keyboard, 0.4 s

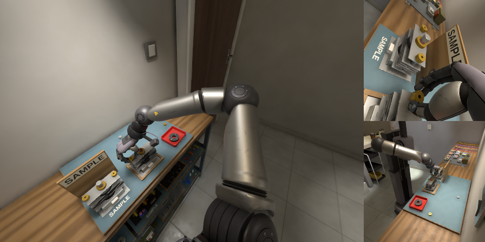R -203 460 289, 1 100 0, -89 1 -45, 16, tips 13 24 104, 20 52 105, 6 53 105, -8 36 47. Base. Camera 583, 0 67 74, 100 0 0

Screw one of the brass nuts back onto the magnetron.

> a1 w1 q46 z7 thumb 0 -2 0 index 0 3 0 middle 0 3 0 ring 0 -1 2
